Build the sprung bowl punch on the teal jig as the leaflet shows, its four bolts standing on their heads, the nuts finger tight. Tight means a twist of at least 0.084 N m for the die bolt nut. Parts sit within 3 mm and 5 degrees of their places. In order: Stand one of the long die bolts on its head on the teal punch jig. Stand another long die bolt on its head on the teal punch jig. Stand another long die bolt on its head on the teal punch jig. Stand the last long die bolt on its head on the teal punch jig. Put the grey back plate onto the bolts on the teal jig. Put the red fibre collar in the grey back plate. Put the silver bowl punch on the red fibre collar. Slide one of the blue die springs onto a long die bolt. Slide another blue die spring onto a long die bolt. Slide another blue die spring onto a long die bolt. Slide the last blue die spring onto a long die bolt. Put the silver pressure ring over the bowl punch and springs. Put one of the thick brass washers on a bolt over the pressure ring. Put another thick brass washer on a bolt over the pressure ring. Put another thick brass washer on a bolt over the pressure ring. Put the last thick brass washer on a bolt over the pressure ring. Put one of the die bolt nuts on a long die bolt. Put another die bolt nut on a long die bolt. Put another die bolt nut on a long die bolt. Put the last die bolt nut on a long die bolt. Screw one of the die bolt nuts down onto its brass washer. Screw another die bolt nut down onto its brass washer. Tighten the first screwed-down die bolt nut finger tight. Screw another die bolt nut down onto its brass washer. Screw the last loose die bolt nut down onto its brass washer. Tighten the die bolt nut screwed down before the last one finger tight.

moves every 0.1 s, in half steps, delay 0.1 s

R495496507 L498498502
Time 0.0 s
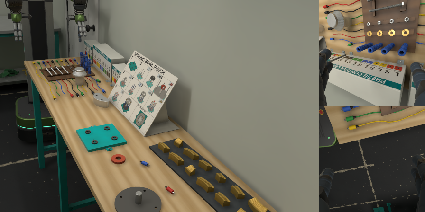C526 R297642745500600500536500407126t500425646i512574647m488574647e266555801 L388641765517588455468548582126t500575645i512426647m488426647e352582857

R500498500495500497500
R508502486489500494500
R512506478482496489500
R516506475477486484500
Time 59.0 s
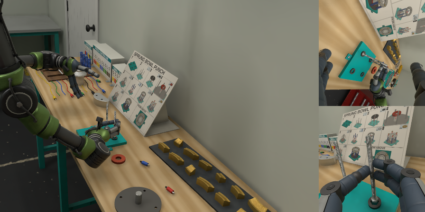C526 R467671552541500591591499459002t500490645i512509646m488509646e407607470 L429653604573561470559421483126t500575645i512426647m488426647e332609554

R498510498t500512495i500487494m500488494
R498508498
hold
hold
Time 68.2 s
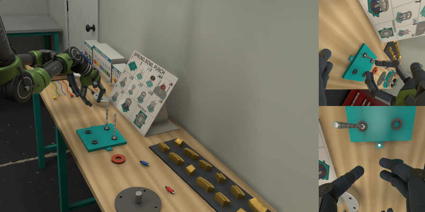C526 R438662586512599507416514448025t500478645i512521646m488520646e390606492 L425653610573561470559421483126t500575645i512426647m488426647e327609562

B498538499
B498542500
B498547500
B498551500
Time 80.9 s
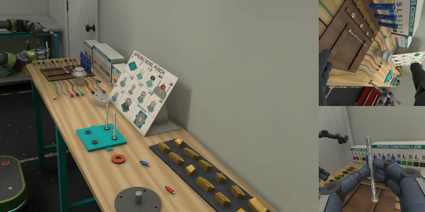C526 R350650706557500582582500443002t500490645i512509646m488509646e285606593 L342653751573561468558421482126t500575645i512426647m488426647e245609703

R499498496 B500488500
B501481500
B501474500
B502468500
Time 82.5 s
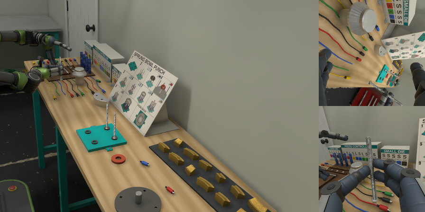C526 R389650640557500582582500443002t500490645i512509646m488509646e326606524 L381653685573561469558421482126t500575645i512426647m488426647e285609633

B503426501
B503427500
B503429500
B503430500
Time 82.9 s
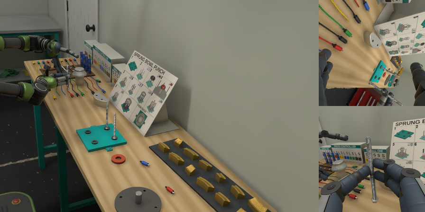C526 R405650614557500582582500443002t500490645i512509646m488509646e342606497 L396653659573561469559421482126t500575645i512426647m488426647e301609607

B503432501
B502436501
B502440501
B502443500
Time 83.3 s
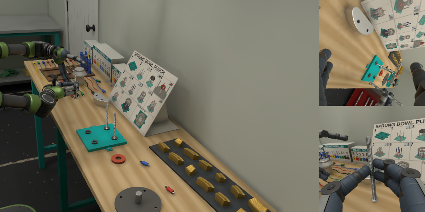C526 R419650590556500583583500444002t500490645i512509646m488509646e356606474 L410653635573561469559421482126t500575645i512426647m488426647e314609584

B502447500
B502453500
B502459501
B502464501
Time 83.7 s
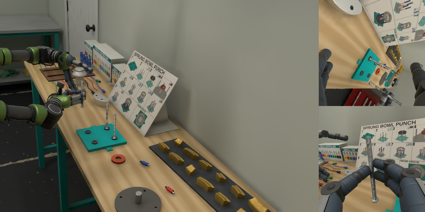C526 R430650571556500583583500444002t500490645i512509646m488509646e366606457 L421652616573561469559421482126t500575645i512426647m488426647e325609566

B501470500
B501477500
B500483500
B500489500
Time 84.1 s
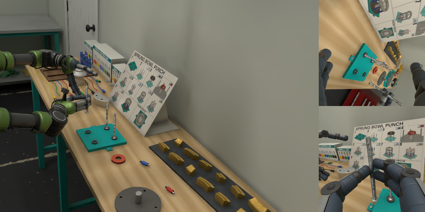C526 R436650561556500583583501444002t500490645i512509646m488509646e372606448 L427653606573561469559421482126t500575645i512426647m488426647e330609557

hold
hold
hold
hold
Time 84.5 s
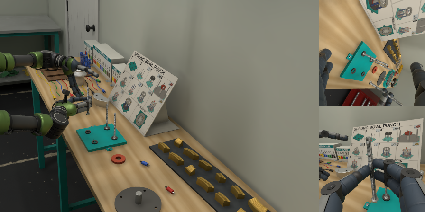C526 R436650560556500583583500444002t500490645i512509646m488509646e372606446 L428653605573561469559421482126t500575645i512426647m488426647e331609556

hold
hold
R499502496
R498520498
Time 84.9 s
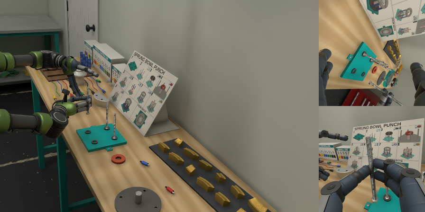C526 R436650560556500583583500444002t500490645i512509646m488509646e372606447 L428653605573561469559421483126t500575645i512426647m488426647e331609556

R498544500
R496570503
R498586502
R496582501
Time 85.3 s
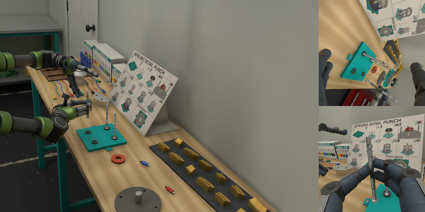C526 R436658560556500583583500444002t500490645i512509646m488509646e376608451 L428653605573561469559421483126t500575645i512426647m488426647e331609556

R498564500
R498536498
R500516498
R498504498
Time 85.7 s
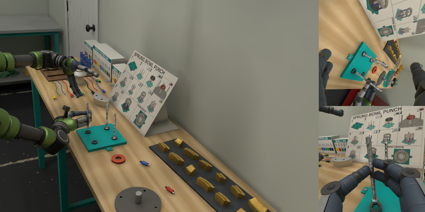C526 R436668561556500583583500444002t500490645i512509646m488509646e380609456 L428653605573561469559421483126t500575645i512426647m488426647e331609556

hold
hold
hold
hold
R500502498500492500500
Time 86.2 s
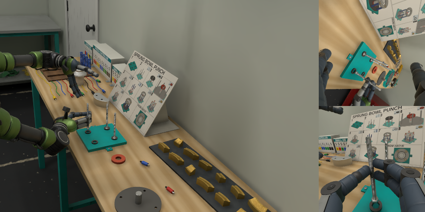C526 R436668561556500583583500444002t500490645i512509646m488509646e380609456 L428653605573561469559421483126t500575645i512426647m488426647e331609556

R501506496500484498500
R503510495500476498500
R503512495500474500500
R502514498500478500500
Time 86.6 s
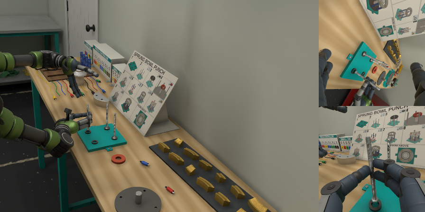C526 R436670560546500589589500454002t500490645i512509646m488509646e382609460 L428653605573561469559421483126t500575645i512426647m488426647e331609556

R500512498500486500500
R498512498
R498510498
hold
